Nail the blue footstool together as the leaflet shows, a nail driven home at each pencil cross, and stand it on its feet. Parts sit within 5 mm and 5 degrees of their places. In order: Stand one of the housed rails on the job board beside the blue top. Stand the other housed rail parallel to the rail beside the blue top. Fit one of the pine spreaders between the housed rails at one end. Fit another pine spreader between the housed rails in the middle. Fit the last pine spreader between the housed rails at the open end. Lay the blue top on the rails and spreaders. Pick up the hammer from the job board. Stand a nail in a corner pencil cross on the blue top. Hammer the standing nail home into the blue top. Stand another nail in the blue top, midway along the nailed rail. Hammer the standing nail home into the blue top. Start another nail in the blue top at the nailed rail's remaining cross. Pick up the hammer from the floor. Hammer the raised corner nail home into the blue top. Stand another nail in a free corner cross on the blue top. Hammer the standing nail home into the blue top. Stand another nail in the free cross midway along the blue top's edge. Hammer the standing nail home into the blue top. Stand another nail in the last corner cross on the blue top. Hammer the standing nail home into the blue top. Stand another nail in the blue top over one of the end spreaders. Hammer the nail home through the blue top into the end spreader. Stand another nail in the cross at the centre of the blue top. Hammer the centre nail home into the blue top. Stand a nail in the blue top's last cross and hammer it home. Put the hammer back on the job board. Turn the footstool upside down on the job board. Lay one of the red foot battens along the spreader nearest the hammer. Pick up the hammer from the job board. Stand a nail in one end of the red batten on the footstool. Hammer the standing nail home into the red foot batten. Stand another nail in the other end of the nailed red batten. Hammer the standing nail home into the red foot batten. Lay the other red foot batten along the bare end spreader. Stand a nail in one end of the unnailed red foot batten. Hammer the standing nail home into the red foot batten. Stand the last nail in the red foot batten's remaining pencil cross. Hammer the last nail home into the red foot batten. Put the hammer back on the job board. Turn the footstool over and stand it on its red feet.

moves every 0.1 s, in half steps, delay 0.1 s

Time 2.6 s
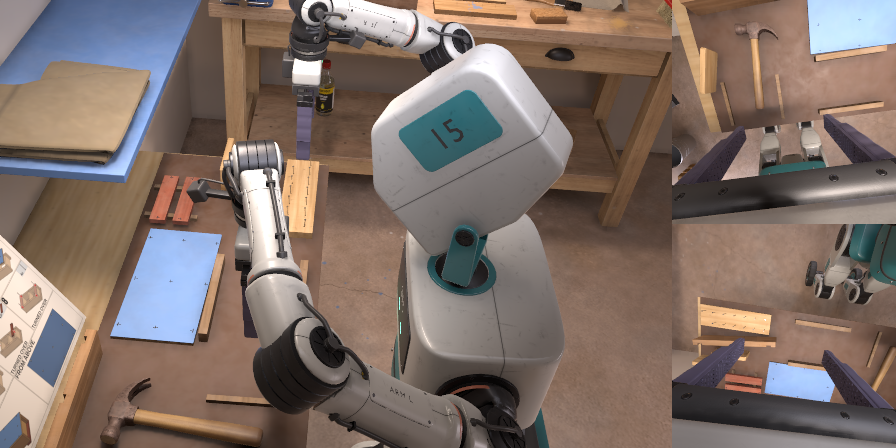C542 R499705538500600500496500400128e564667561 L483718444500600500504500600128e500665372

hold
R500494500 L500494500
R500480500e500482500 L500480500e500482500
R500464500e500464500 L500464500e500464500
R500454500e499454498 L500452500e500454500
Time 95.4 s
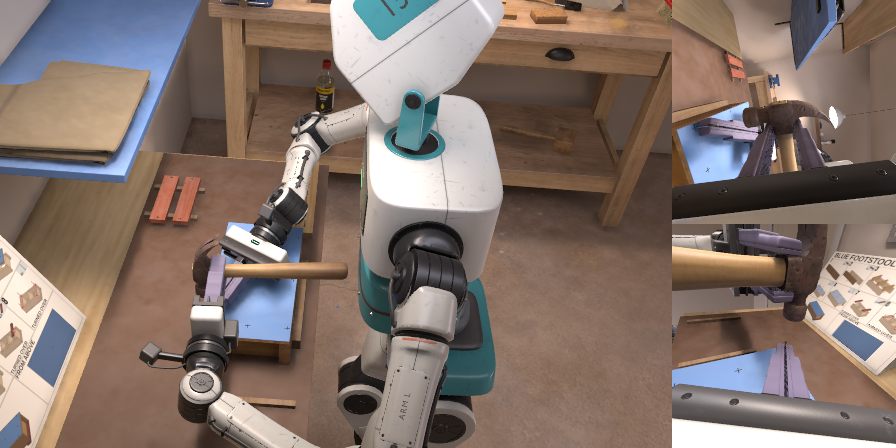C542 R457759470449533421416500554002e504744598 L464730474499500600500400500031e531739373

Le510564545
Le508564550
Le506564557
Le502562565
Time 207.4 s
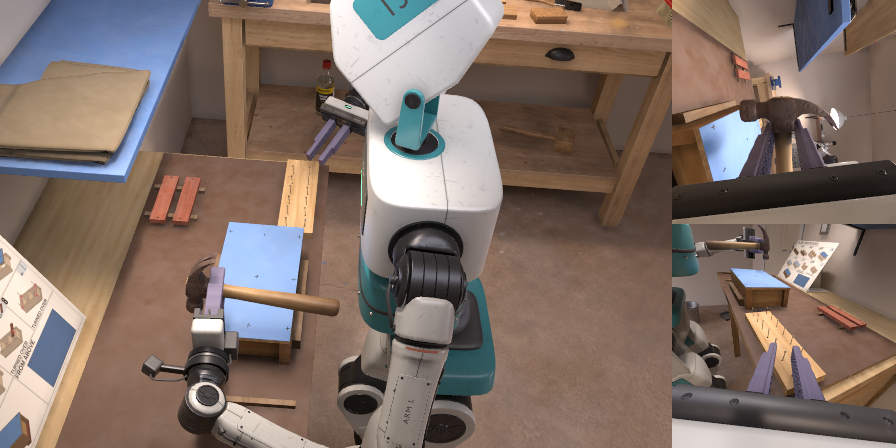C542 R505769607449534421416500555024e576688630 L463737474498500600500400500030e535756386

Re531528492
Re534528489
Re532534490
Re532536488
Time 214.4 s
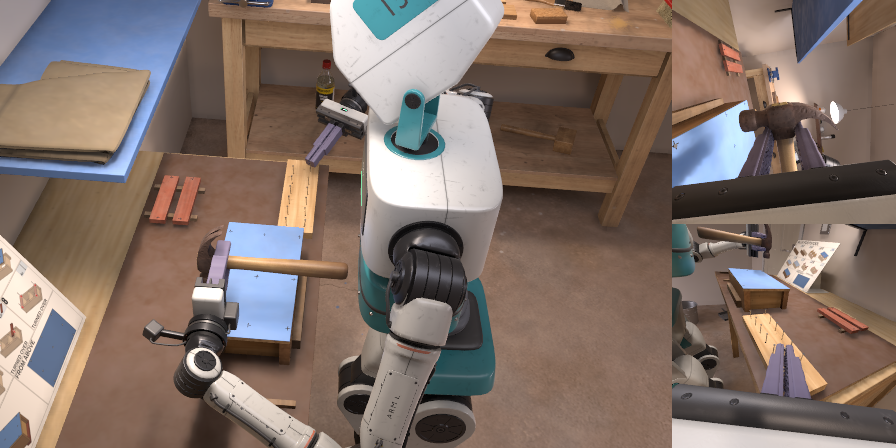C542 R501766602448534422416499555003e596729612 L465733493507500600500400500031e524758394

R474430443 L506482572501510502500
R467438431 L504486553500506500500
R461462416e503474510 L503492529
R455486405e493474517
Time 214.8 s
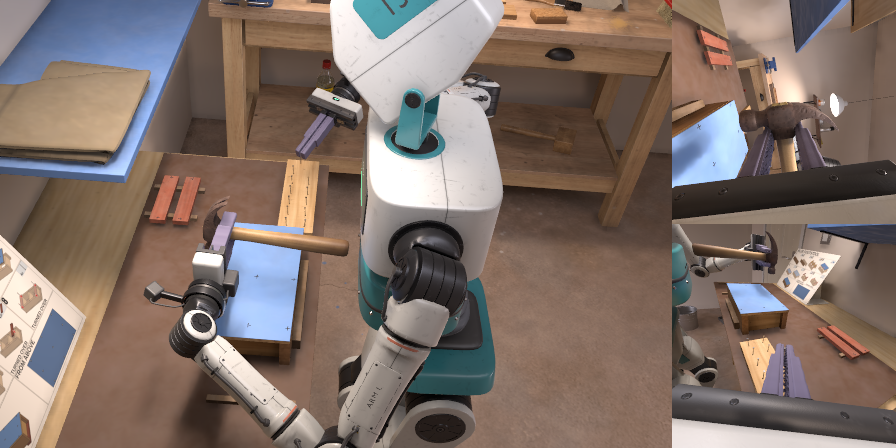C542 R494753587449535421416499554003e599722614 L466731505512500599500400500031e516759401

R453498399e483490518 L500496500
R451502400e473498521
R451502400e461496529 L500498500
R451502400e447492538
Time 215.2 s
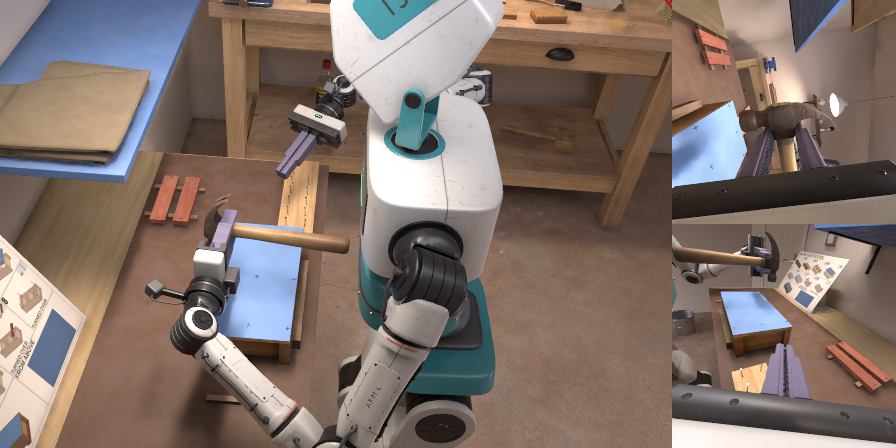C542 R483753565449534421416500554003e592720619 L466730505512500599500400500031e517759401

R451502400e428474550
R452502402e400448561
R457502411e384436558
R463502422e380438544
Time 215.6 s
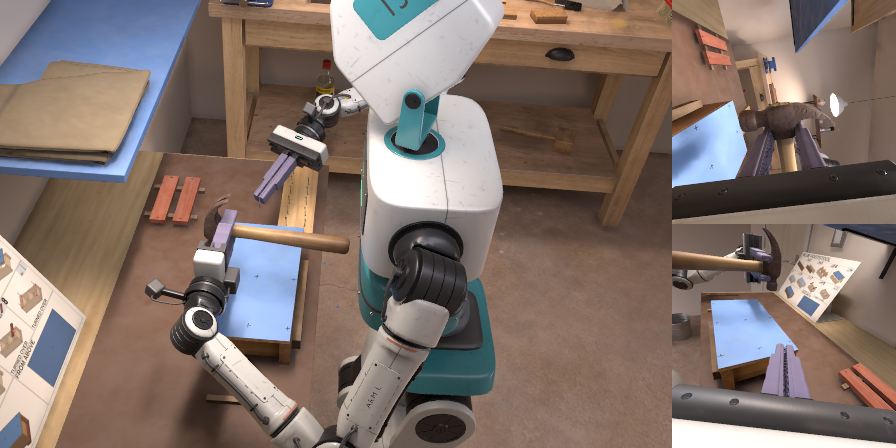C542 R473753543449534421416500554003e572711631 L466731505512500599500400500031e517759401

R469500434e383446527
R477502455e410458514
R485504471
R488502481
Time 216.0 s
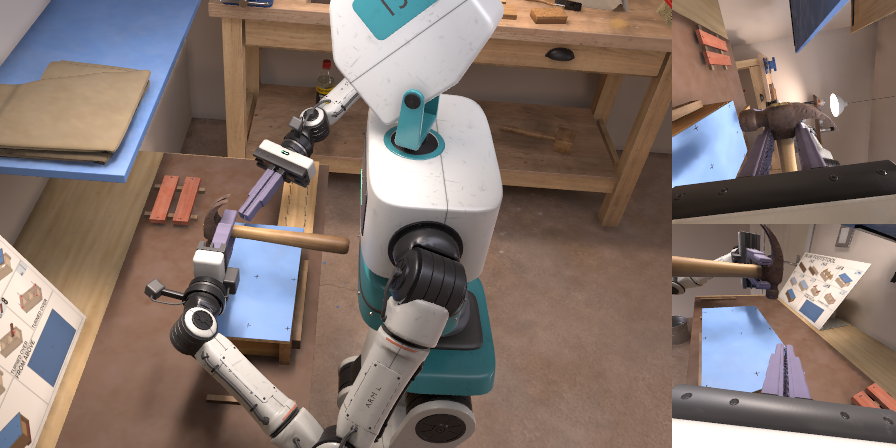C542 R468753532449534421416500555003e551701635 L466731505512500599500400500031e517759401

R487502479
R488504476e461502498 Le497496497
R488502475
R489508472
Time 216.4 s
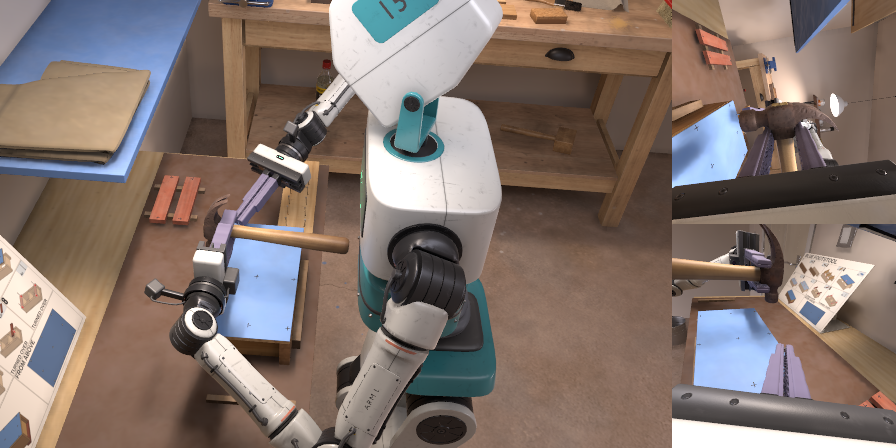C542 R466753528449534421416499554003e544700635 L466730505512500599500400500031e516759400

R487510466
R483504459
R479500454e462554487
R483496466e474542490
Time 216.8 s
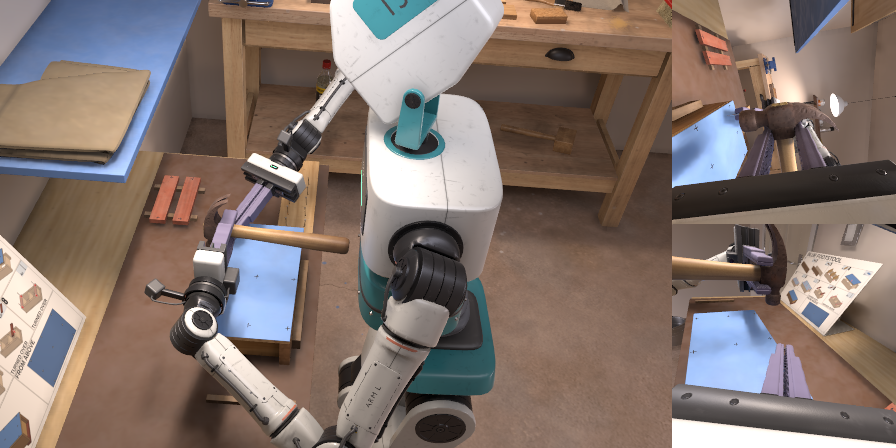C542 R462754520449534421416500554003e536709633 L466731505512500599500400500031e516759400

R491496486
hold
hold
R499500498500500500505
R498502482
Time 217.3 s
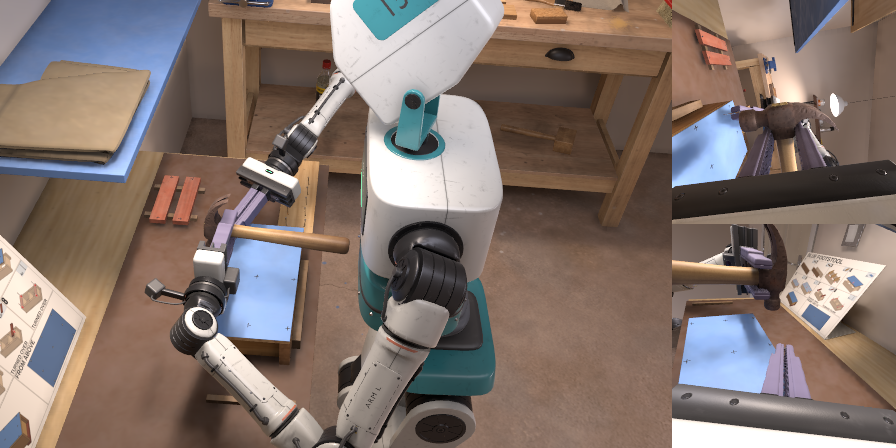C542 R461754518448534421416499555003e535711632 L466731505512500599500400500031e516759400

R496504461
R493504446499500498500
R491504440
R493506446
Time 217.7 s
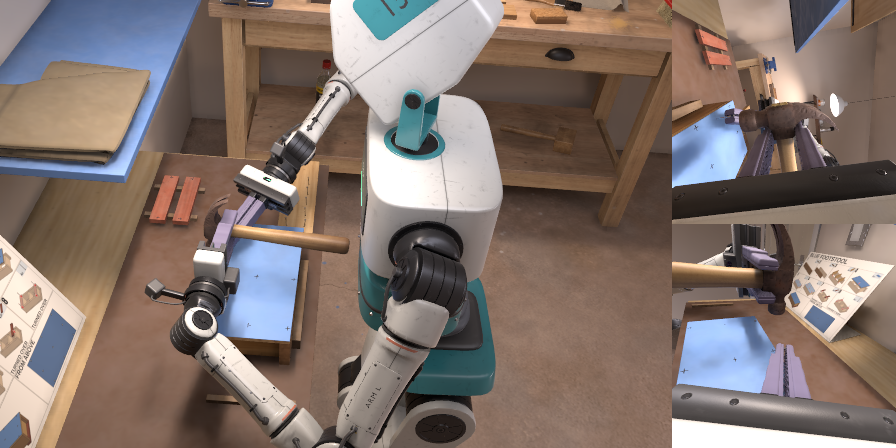C542 R460755509449534421416500554003e526721627 L466731505512500599500400500031e516759400

R496508461
R500506479
R500504494
R500504500
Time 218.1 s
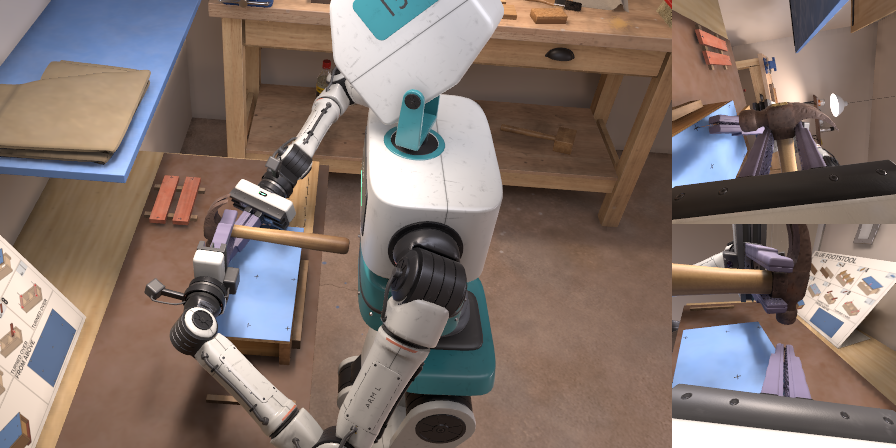C542 R459756501449534421416500555003e523726624 L466731505512500599500400500031e516759400

R503506501
R503510501
R501514502
R501518502
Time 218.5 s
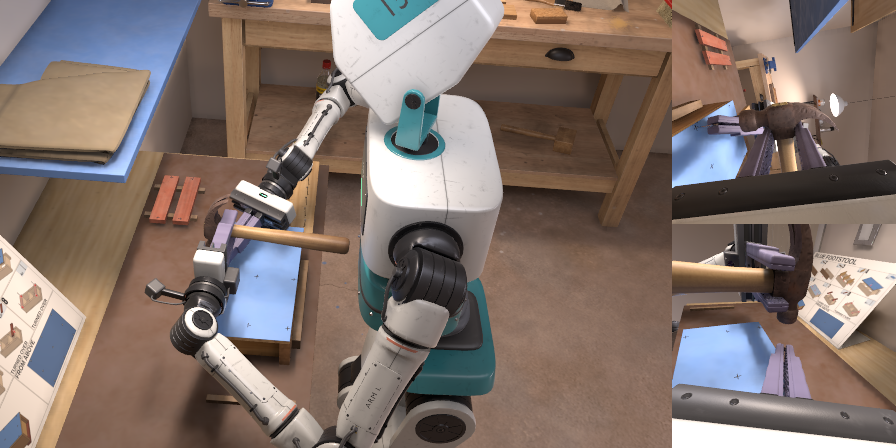C542 R459756501449533421416500554004e523727624 L466731505512500599500400500031e516759400

R501520502
R501522502503500497505
R499522503
R499514503501500497505
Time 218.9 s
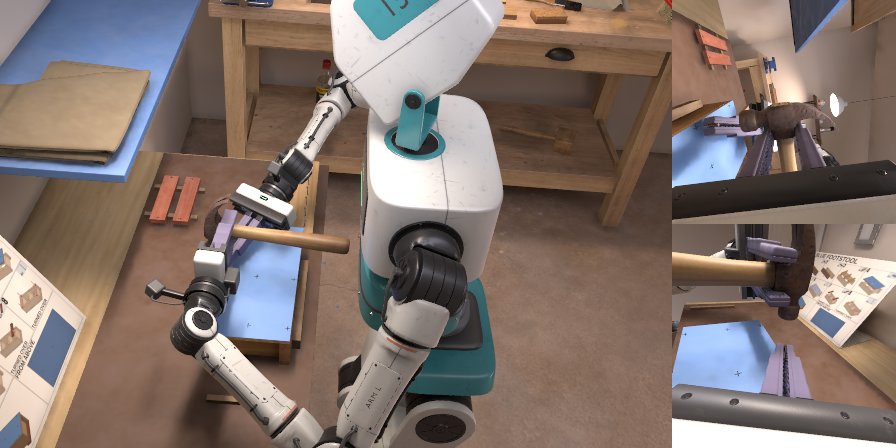C542 R459759501449533421416500554002e523728623 L466731505512500599500400500031e516759400

hold
hold
hold
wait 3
L505432494535502518500
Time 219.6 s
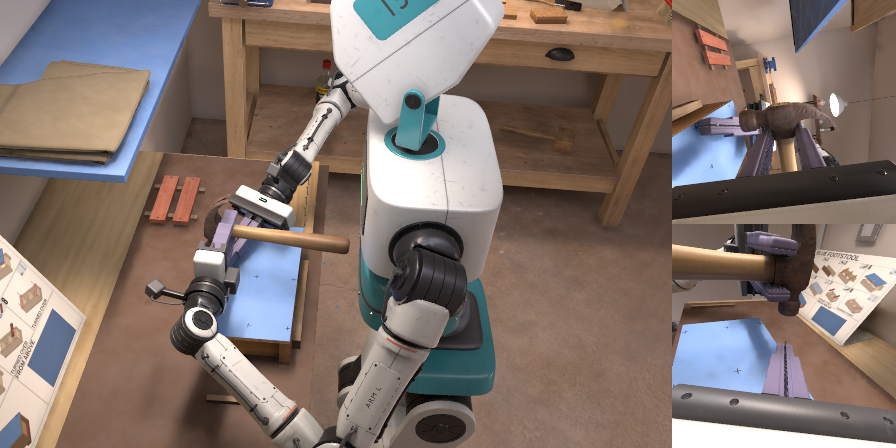C542 R459759501449533420416500554002e524728623 L466731505512500599500400500031e516759400

L509378489563504534500
L508408491546500525500
L500490500511500503500
L487640519467500469500
